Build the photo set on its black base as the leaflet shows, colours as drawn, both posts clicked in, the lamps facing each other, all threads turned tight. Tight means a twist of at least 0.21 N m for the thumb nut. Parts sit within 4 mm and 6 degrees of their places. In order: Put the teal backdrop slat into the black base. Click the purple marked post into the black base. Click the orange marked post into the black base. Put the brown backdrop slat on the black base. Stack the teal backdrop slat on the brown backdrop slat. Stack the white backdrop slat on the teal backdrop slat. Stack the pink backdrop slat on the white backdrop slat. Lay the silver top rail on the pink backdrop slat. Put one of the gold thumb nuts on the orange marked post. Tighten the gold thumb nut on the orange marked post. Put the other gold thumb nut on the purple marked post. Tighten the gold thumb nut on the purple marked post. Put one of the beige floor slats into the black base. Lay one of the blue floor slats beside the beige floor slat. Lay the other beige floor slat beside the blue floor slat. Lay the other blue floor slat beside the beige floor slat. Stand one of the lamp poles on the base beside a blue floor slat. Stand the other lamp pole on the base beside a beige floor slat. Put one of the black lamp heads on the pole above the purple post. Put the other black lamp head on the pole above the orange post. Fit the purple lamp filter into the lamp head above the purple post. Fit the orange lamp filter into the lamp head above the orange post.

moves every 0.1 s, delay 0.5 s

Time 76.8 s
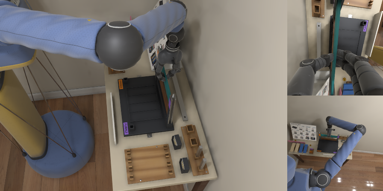C554 R525742455491600498401491486001t500487676i515511678m485510678e481611374

hold
R498500501
hold
hold
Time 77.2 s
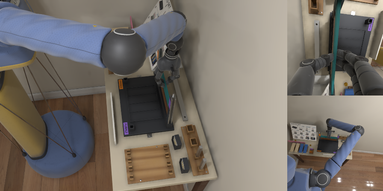C554 R525753455491600497401491486001t500487676i515511678m485510678e482617375

R499498500t500517492i500487494m500487494
Rt500502500i500499500m500499500
Rt500499500i500501500m500501500
R498498501t500497500i500502500m500502500
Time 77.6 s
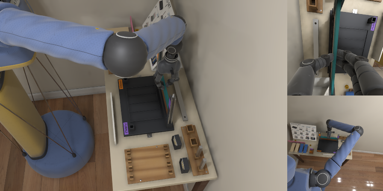C554 R525757455491600498401491486001t500487676i515511678m485510678e483620376

R498498501t500497499i500503499m500503499
R499496501t500493499i500508499m500509499
R500487501t500486500i500513500m500514500
R499478501t500490501
R493471498e495484495
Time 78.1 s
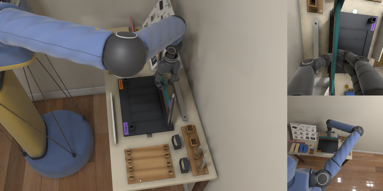C554 R525757455492600498401491486004t500485677i515512678m485512678e483620376

R484469494e491483488
R468474488
R453483481i500501500
R447497478
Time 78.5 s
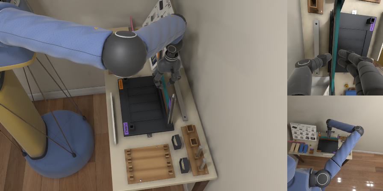C554 R525754455492600498401491486025t500474676i515522678m485522678e483619375

R446509478e481507469
R448519479
R449524479
R451528479500500500500
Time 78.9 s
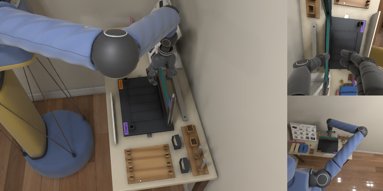C554 R515743451492600498401492486032t500472677i515526678m485527678e478612368

R452529479e481520472
R452530479501501500500e481520476
R454530481
R458532483
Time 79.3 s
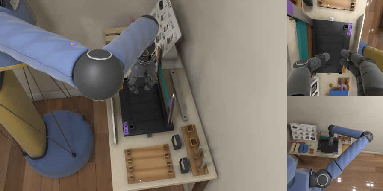C554 R493748441492600498401492486033t500472677i515527678m485527678e469614354

R466532486
R478527491
R487520496e491523489
R494510500e492518490
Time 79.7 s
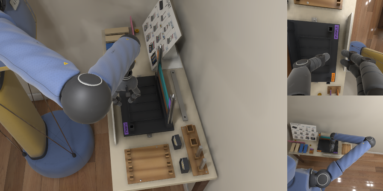C554 R472761432493600498401493487033t500472677i515527678m485527678e461623343

hold
hold
hold
R498503501500500499500t500505500i500496500m500496500
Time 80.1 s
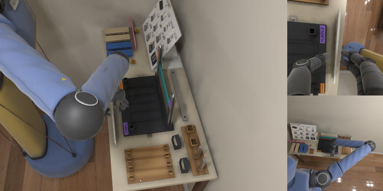C554 R460775427493600498401493487033t500472677i515527678m485527678e457633337

R497508501i500495500m500495500e494514495
R497511502500500499500t500505500i500495500m500495500e493521495
R498513501t500505500i500495500m500495500
R498511501t500505500i500495500m500495500
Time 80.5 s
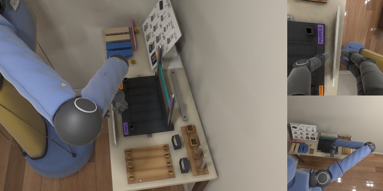C554 R459776426493600499401493487033t500472677i515527678m485527678e455637335

R498507501t500505500i500495500m500495500
R499503501t500505500i500495500m500495500
Rt500505500i500495500m500495500
Rt500505500i500495500m500495500
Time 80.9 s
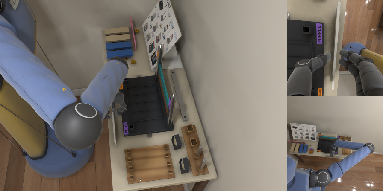C554 R459780427494600499401494487023t500477677i515522678m485522678e454642335

Rt500505500i500495500m500495500
Rt500501500i500495500m500495500
Rt500506497i500496498m500496498
Rt500518491i500487494m500487494
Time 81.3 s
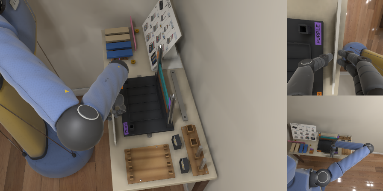C554 R459784427494600499401494487011t500483677i515517678m485517678e455645335

R498498501t500529484i500480490m500480490
R498495501t500530483i500478489m500478489
R499491501i500477489m500477489
R501483501
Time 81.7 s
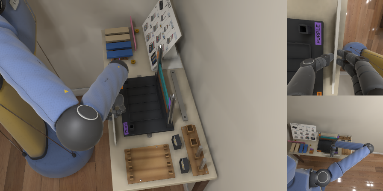C554 R459784427494600499401494487005t500485677i515513679m485513679e455645335

R504474502e498481496
R511462505e501473499
R519452510
R526447512
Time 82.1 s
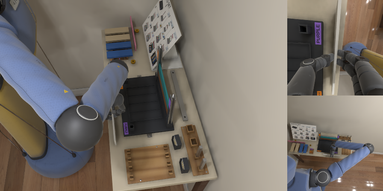C554 R459783427494600499401494487001t500488676i515512678m485512678e454644335

R531446513e505471506
R533447514e507470509
R534448515e508473512
R533449516e507476510
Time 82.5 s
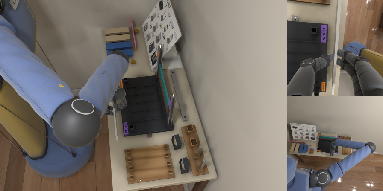C554 R461772427495600499401494487001t500488676i515512678m485512678e454637334

R534448516e508476512
R534449516e509474515
R534450516e509475516
R534451518e510475518
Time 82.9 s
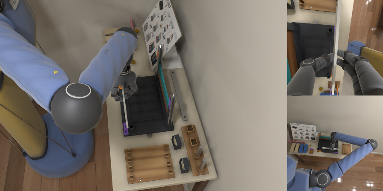C554 R474750432494600499401494487001t500488676i515512678m485512678e456624337

R536452519e511474521
R540458521
R543466523e517480531
R545483524e517474537
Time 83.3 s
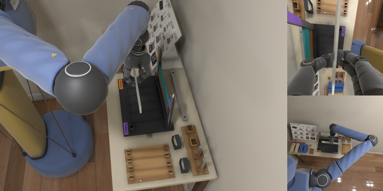C554 R490728439494600499401494487001t500488676i515512678m485512678e460613343

R543499522e515469540
R530511515e511477532
R514515507e506493514
R503511501
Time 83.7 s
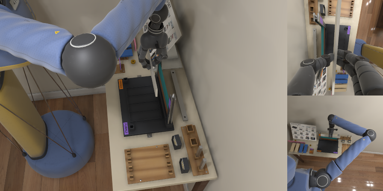C554 R509707448494600499401494487001t500488676i515512678m485512678e466602353

hold
hold
R498499501500500499500
hold
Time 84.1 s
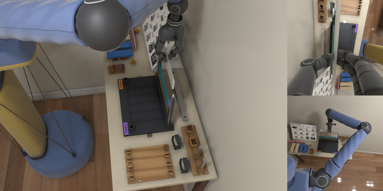C554 R524706455493600499401493487001t500488676i515512678m485512678e472590370

R498501502500500501500
R498503502500500502500
R498505501500500502500
R498504500
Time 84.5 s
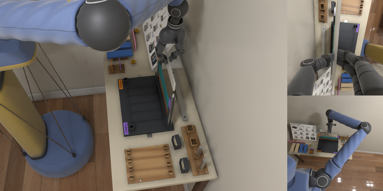C554 R525710455494600499401494487001t500488676i515512678m485512678e473590371

R498504500
R498503501
R498504501
R499504501
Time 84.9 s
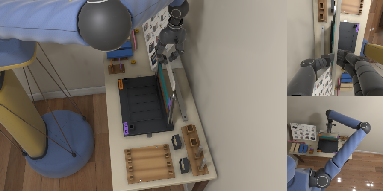C554 R525711456492600499401492487001t500488676i515512678m485512678e474591371

R499504501
R499504501
R498504501
R498504501
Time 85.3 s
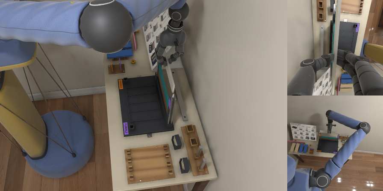C554 R525713455492600499401492487001t500488676i515512678m485512678e474592372

R498503501
R499503501
R499502501
R498502501
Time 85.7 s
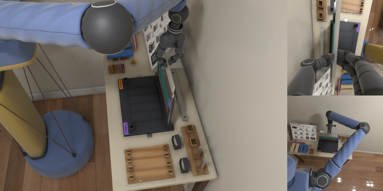C554 R525716455492600499401492487001t500488676i515512678m485512678e475594372

R498502501
R498502501
R499502501
R499502501
